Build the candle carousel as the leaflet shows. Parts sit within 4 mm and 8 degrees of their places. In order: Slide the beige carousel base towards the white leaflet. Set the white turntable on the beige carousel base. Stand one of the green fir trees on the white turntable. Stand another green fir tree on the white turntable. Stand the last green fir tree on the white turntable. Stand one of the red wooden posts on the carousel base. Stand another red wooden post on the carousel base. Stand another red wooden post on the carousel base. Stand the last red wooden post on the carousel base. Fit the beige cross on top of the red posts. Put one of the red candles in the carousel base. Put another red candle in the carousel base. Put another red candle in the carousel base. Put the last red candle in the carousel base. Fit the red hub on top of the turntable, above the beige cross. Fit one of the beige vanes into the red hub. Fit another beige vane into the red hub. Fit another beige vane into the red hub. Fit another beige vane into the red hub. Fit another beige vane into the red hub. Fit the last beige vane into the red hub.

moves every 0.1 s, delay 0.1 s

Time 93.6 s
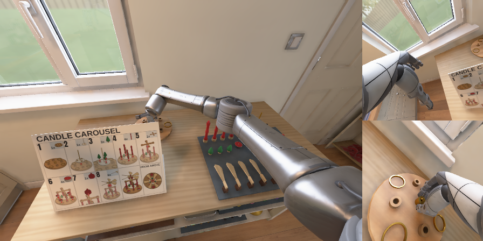C541 R456641403499600503460497592020t515531634i526566636m507566635r489544571e545574341 L367541307501600500543500410104t509510633i525388635m506387635r489387631e363509196

Rt500501500i499498499m500499499
Rt501515496i498491497m500494497r500500498
Rt503527490i497485495m499488494r500500497
Rt502524491i498486495r500500497
Rt502526490i498484494m499487494r500500497
R502499498t503529489i497483494m500486494r500500497
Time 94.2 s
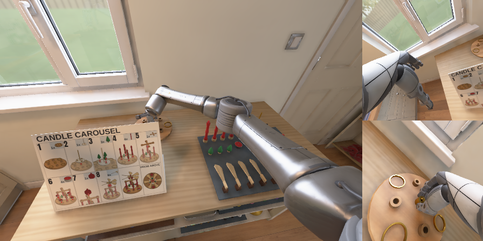C541 R456641403499600503460497592014t516534634i526565636m506563635r489544569e545574341 L367541307501600500543500410104t509510633i525388635m506387635r489387631e363509196

R504499496t503532487i496482493m500485493r500500497
R506499493t503534485i495481492m500483491r500500497
R509499491t503532485i495479491m499481490r500501497
R512499488t503530486r500501497e512505500
R514499486t502528487i494476490m498478489r500501497
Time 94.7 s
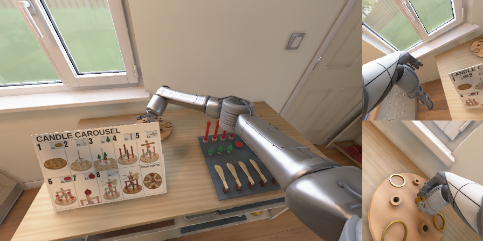C541 R458641401498600504460496592013t517538633i528566636m508566636r489544564e548573341 L367541306501600500543500410104t509510633i525388635m506387635r489387631e364509196

R514499486t502528488r500501498
R513499487t502527488
R512499488t502528488m496479490r500501499
R511500489t502528488i495473489m495478488
R509500491t502528488
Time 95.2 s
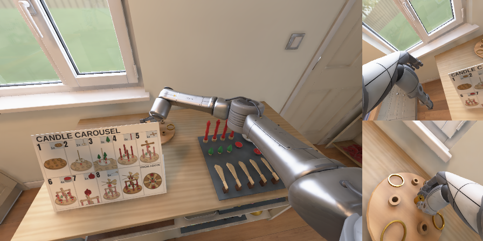C541 R463641396498600504460496592013t517538633i526568637m510566636r489546561e556574341 L367541306501600500543500410104t509510633i525388635m506387635r489387631e364509196

R507499493t502527488m497480489
Rt502526488i487471487m498497499
Rt502525488i484471487m499504503
Rt503525488i487473489m499505504
Rt503525489m500506505
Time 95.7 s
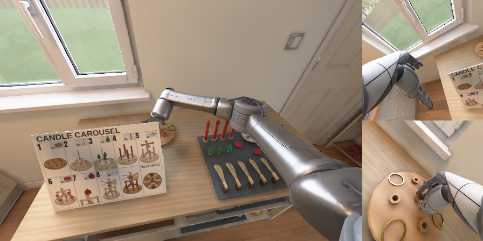C541 R465641395498600503460496592002t517541632i531570637m506549628r489546560e558574342 L367541306501600500543500410104t509510633i525388635m506387635r489387631e363509196

R503500500t502517493i493479493m500504503
Rt500505498i500492498m500501500
Rt500500499i504498499
Rt500499500i501499500
Ri501499500m500501500
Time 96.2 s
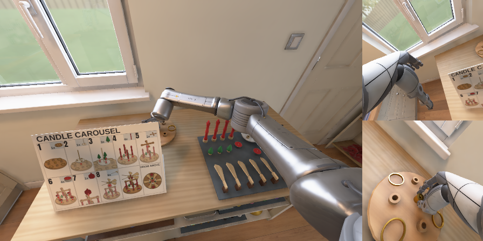C541 R465641395499600503460496592005t517540632i530573637m506550628r489546560e558574342 L367541307501600500543500410104t509510633i525388635m506387635r489387631e363509197

Rm500502500
Rt500498500i500501499m500505501
Rt499492501i499504498m501516504r500499504
Rt498486501i497506497m501525506r500499506
Rt498488501i496504498m502527506r500499506
Rt499493501i496501500r500499506
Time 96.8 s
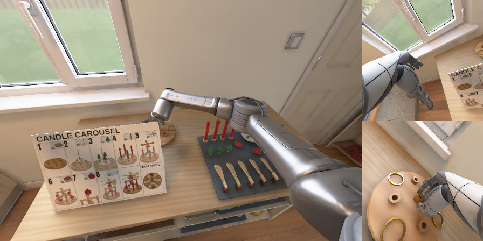C541 R465641395499600503460497592024t516532633i530577636m506566632r489545564e558574342 L367541307501600500543500410104t509510633i525388635m506387635r489387631e363509196

R501499499i497499501m500503502r500499505
Rm499496500r500499504
R501497499i499499500
R501494499m500498500
R501490499
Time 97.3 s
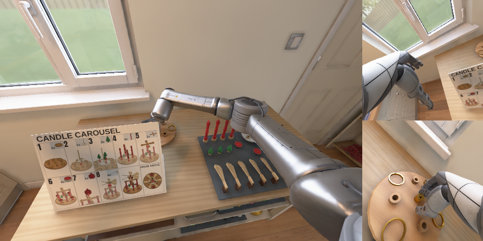C541 R465641395499600503460497592037t514524634i525577636m506577635r489544571e558574342 L367541307501600500543500410104t509510633i525388635m506387635r489387631e363509196

R501487499
R501484499
R502484499
R508487499500500501500
R516490499500501502500
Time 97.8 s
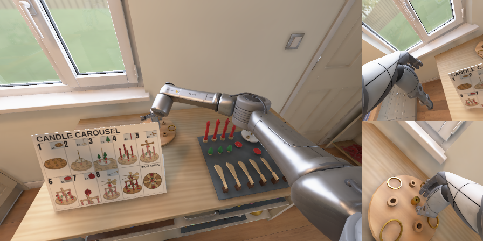C541 R465634395499600503460497592037t514524634i525577636m507577635r489544571e559570343 L367541307501600500543500410104t509510633i525388635m506387635r489387631e363509196

R528487499499502503500
R539482499498503504500
R547479499498503505500
R551477499497503506500e550495490
R552477499497504506500
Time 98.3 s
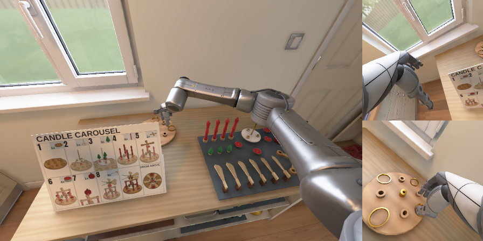C541 R479628395493600502464496593037t514524634i525577636m507577635r489544571e577567342 L367541307501600500543500410104t509510633i525388635m506387635r489387631e363509196

R552477499498504506500
R552477499498503506500
R553477498497503506500 L501499499
R553479496497504507500
R553480495498505508500
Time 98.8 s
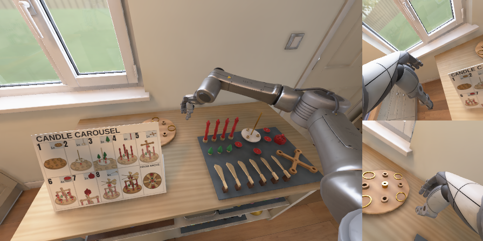C541 R509614394481598498471496596037t514524634i525577636m507577635r489544571e604561333 L366540307501600500543500410104t509510633i525388635m506387635r489387631e363509196

R553481494498505508500
R553481493497504508500
R553481493498504509500
R553482492498505509500
R553484492498505509500
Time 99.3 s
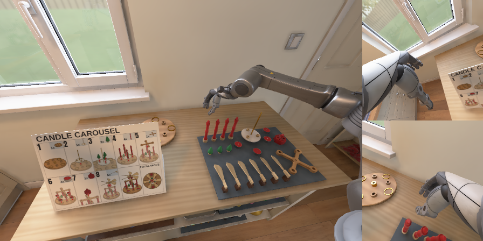C541 R536603392466594497480496598037t514524634i525577636m507577635r489544571e628556315 L366540307501600500543500410104t509510633i525388635m506387635r489387631e363509197

R553486491498505509500
R554488491498505509500
R554490490499505510500
R555492490499505510500
R553493489499505510500
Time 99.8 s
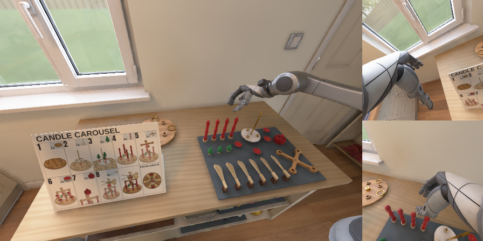C541 R565596388450587499490496599037t514524634i525577636m507577635r489544571e644550293 L366540307501600500543500410104t509510633i525388635m506387635r489387631e362509197

R548494490499505509500
R542495492500505508500e511510472
R537499492500504507500e509531478
R535505492500503507500e506547479
R528508494500503505500e502545486
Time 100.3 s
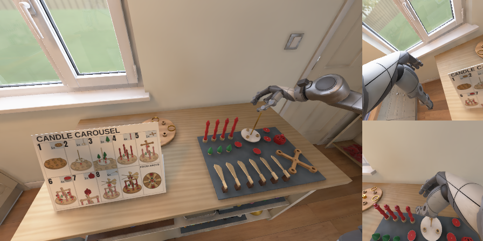C541 R590592384438578503500496600037t514524634i525577636m507577635r489544571e651553276 L366541307501600500543500410104t509510633i525388635m506387635r489387631e362509197

R516509496499502503500e499532494
R506507497
hold
hold
hold
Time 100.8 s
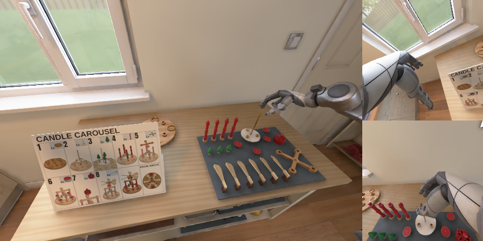C541 R598596383434575505503497600037t514524634i525577636m507577635r489544571e652567272 L366541307500600500543500410104t509510633i525388635m506387635r489387631e362509197

hold
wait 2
R498499499
R497499499
hold
hold
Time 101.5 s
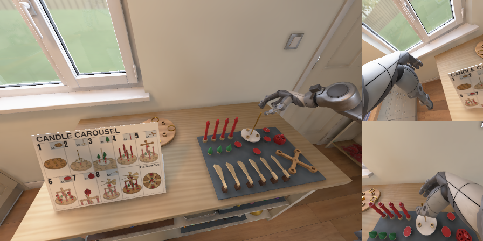C541 R597596383434575504503497600037t514524634i525577636m507577635r489544571e651566272 L366541307500600500543500410104t509510633i525388635m506387635r489387631e362509197

R500499498
Ri500499500m500499500
R500502499t501504500i500495500m500495500
R500506499i500495500m500495500
R500512500t501504500i500494500m500495500e497518501
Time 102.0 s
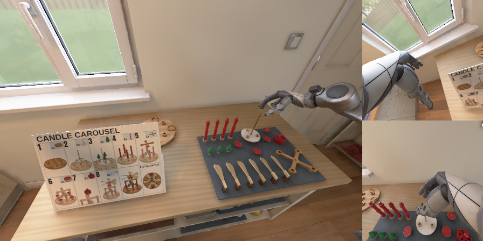C541 R597597383434575504503497600032t515526634i525574636m507574635r489544571e652567272 L366541307500600500543500410104t509510633i525388635m506387635r489387631e362509197

R500518500t501504500m500496500e494530502
R500520500500500501500e493532501
R500518500t500503499i500497499m500498499e492529501
R500512499t500499500i500499500m500500499e494521500
R500506499t500499500e496513501
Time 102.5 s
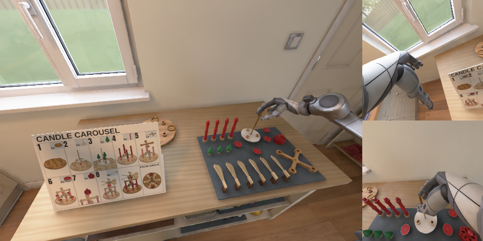C541 R597607383433574504503497600021t516532634i525568635m507569635r489544571e649580272 L366541307500600500543500410104t509510633i525388635m506387635r489387631e362509197

R500502499t500505499i500498499m500497499r500500499
Rt501511497i499495498m500494498r500500497
Rt501512497i499494498r500500497
Rt500507499i500497500m500497500r500500497
Rt498492503i501505502m500504503r500500503
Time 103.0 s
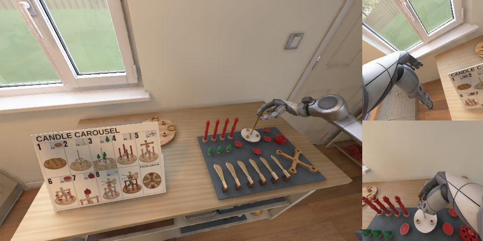C541 R597607383433574504503497600008t517540631i524564634m507564633r489544569e648583272 L366540307500600500543500410104t509510633i525388635m506387635r489387631e362509197

Rt499493503i501502502m500501502
Rt500498502i501498501m500497501r500500503
Rt501504500i500495500
Rt501505500i500494500m500495500
Rt501504500i500494500m500495500
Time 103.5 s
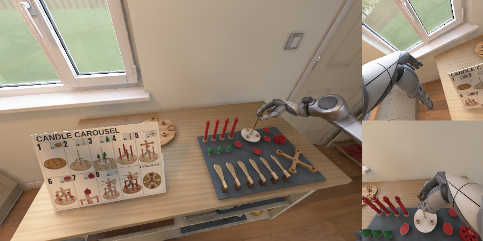C541 R597607383433574504503497600008t517538634i526562636m507562635r489544572e648583272 L366540307500600500543500410104t509510633i525388635m506387635r489387631e362509197

Rt501503500i500494500m500495500
Rt501504500i500495499m500495500
Rt500501499i499498499m500500499
Rt500506498i499497499m500499499r500500498
Rt501507498i499497499r500500497
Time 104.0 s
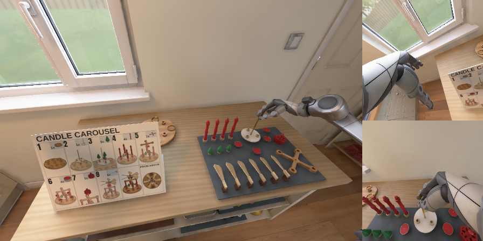C541 R597607383433574504503497600000t517541634i526557636m507557635r489544571e648583272 L366540307500600500543500410104t509510633i525388635m506387635r489387631e362509197

Rt500507498m500498499r500500497
Rt500506498i499496498m500497499r500500497
R500497499t500506498r500500497
R502494498t500506498r500500497
R505490498t500506498r500500497
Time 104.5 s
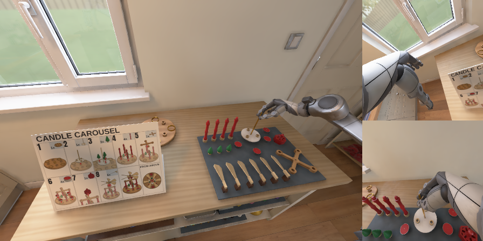C541 R597607383433574504503497600000t517542634i526557635m507557635r489544566e648583272 L366540307500600500543500410104t509510633i525388635m506387635r489387631e362509197

R508487498e500499500
R509486498t500507498r500501498e499502501
R508488498e499502501
R505486499
R501481501t500506498i499497499r500501499
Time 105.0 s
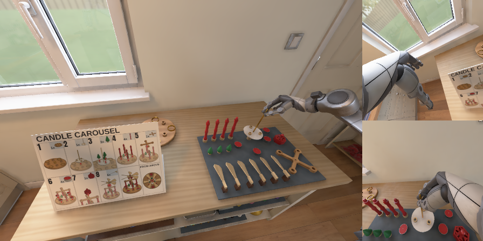C541 R601601383433574504503497600000t517542634i526557635m507557635r489545563e648583272 L366540307500600500543500410104t509510633i525388635m506387635r489387631e362509197

R496477505
R492475511
R486476519
R480478526501501500500
R472483531501502500500
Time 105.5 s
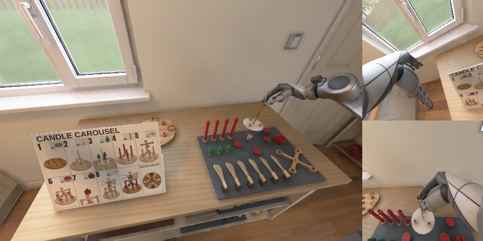C541 R597589390433574504503497600000t517542634i526557635m507557635r489546562e647577279 L366540307500600500543500410104t509510633i525388635m506387635r489387631e362509197

R466488533
R460492529500502500500
R455496524
R452497516501502500500
R449498509
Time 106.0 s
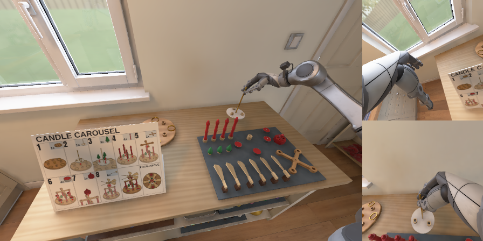C541 R576585405433574505505497600000t517542634i526557635m507557635r489546562e639574297 L366540307500600500543500410104t509510633i525388635m506387635r489387631e362509197

R447499502501502500500
R446499497501502500500
R446498494
R446498493500501500500t500506498m499497498e481502522
R446499493500502500500t500506498e478504523
